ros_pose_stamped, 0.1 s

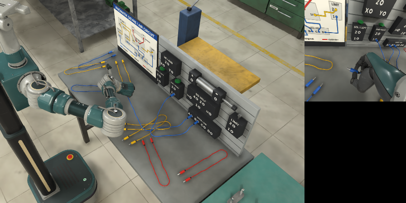R 505 -132 107, 16 39 -91, 89 -45 -4, 0, tips 18 35 106, 19 56 108, 7 45 62, -10 43 55, -22 42 51. Base. Camera -72 -1120 1277, 41 53 -74, 79 -61 0
pose: {position: {x: 0.5046, y: -0.1316, z: 0.1070}, orientation: {x: -0.835, y: -0.506, z: -0.175, w: 0.129}}
gripper: {position: 0.0000}
thumb: {thumb_x: 0.0180, thumb_y: 0.0352, thumb_z: 0.1057}
index: {index_x: 0.0186, index_y: 0.0557, index_z: 0.1075}
middle: {middle_x: 0.0066, middle_y: 0.0447, middle_z: 0.0624}
ring: {ring_x: -0.0097, ring_y: 0.0433, ring_z: 0.0554}
little: {little_x: -0.0220, little_y: 0.0420, little_z: 0.0508}
base: {forward: 0.0000, left: 0.0000, turn_left: 0.000}

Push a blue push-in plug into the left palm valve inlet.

pose: {position: {x: 0.5306, y: -0.1461, z: 0.1089}, orientation: {x: -0.903, y: -0.373, z: -0.187, w: 0.104}}
thumb: {thumb_x: 0.0199, thumb_y: 0.0542, thumb_z: 0.0948}
index: {index_x: 0.0226, index_y: 0.0377, index_z: 0.0956}
middle: {middle_x: 0.0066, middle_y: 0.0447, middle_z: 0.0630}
ring: {ring_x: -0.0098, ring_y: 0.0429, ring_z: 0.0554}
little: {little_x: -0.0215, little_y: 0.0418, little_z: 0.0508}
